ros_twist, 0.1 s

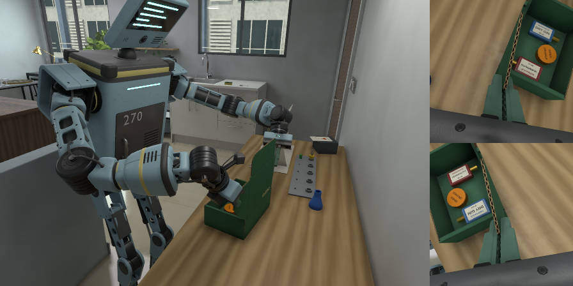R 593 -134 170, 15 60 -78, 97 -25 -1, 2. L 593 200 167, 15 -61 -78, -97 -25 1, 2. Base. Camera 889 -752 614, -48 80 -35, 85 52 2

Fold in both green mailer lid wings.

right_twist: {linear: {x: -0.065, y: 0.035, z: 0.001}, angular: {x: 0.02, y: 0.01, z: -1.18}}
right_gripper: {position: 0.000}
left_twist: {linear: {x: -0.068, y: -0.031, z: 0.001}, angular: {x: 0.05, y: 0.03, z: 1.22}}
left_gripper: {position: 0.000}
cmd_vel: {linear: {x: 0.000, y: 0.000}, angular: {z: 0.00}}
